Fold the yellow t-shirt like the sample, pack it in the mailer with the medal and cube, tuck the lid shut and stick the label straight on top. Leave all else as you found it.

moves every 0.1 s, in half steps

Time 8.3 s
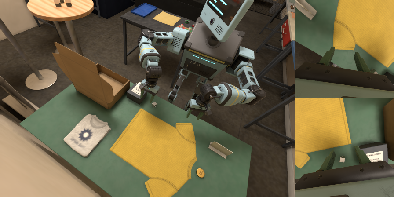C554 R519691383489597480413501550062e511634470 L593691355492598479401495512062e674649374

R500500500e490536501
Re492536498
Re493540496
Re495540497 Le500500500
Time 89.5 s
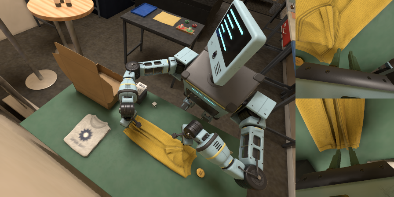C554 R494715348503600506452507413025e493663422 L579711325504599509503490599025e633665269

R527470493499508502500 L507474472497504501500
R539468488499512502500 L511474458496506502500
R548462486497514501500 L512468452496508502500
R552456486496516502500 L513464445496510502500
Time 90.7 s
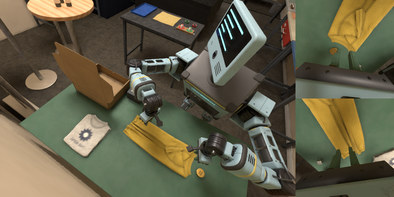C554 R522690341500600500428500431025e496649412 L586690296500600500520500598025e654654263

R505496499 L501496494
hold
hold
R486516508498496499506
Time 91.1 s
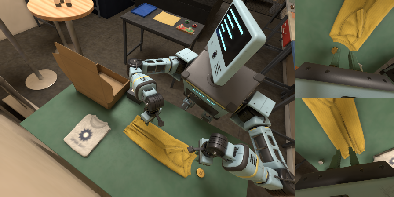C554 R523689340500600500427500432025e496648411 L587689294499600500521500598025e655654263

R470532515498492499514
R457544521500490500500
R451550525499486502510
R447556527497484501500
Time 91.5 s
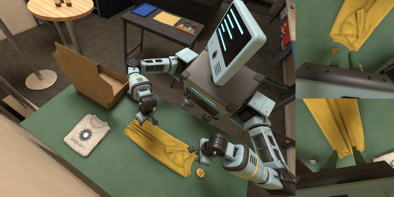C554 R515698345500600499433499426049e494654418 L587689294499600500521500598025e655654263

R444560528497484501508
R446558529498486503500
R450554526498486503505e495520544
R457544521497488501500e497510533
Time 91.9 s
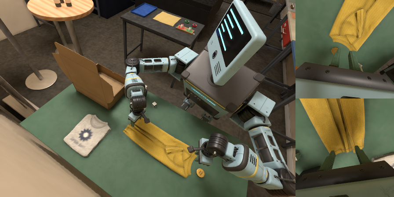C554 R505709350499600497440497420062e492660428 L587689294499600500521500598025e655654263

R465536516499490502500e498508527
R480520511e500510512
R494506503500498500500e501506503
Re500500500
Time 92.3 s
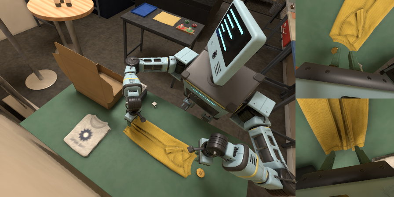C554 R499715353498600496446496416062e492661432 L587689294499600500521500598025e655654263

hold
hold
R503508499
R503518499
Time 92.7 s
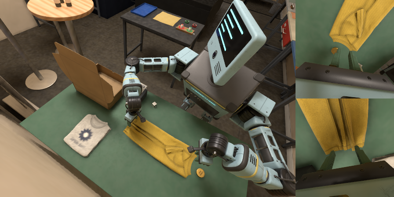C554 R499716353498600496446496416062e492661432 L587689294499600500521500598025e655654263

R505528499
R504528498
R504528498
R503522499
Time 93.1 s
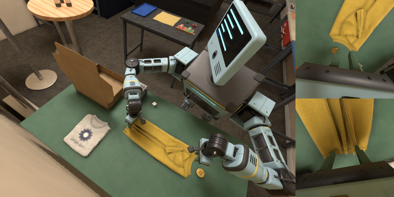C554 R500721353498600496446496416062e492664431 L587689294499600500521500598025e655654263

R503512499499500502500
hold
hold
hold
R500502500
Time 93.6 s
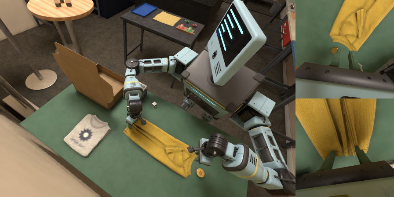C554 R500723352498600496446495416062e493665431 L587689294499600500521500598025e655654263

R500506500
R500508500
R500508500
R500506500
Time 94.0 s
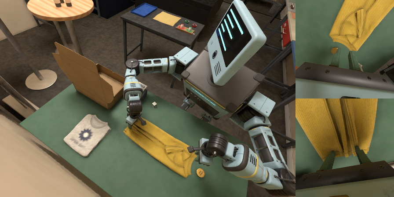C554 R500724352498600496445495416062e493666431 L587689294499600500521500598025e655654263

R500506500
R500508500
R500508500
R500508500
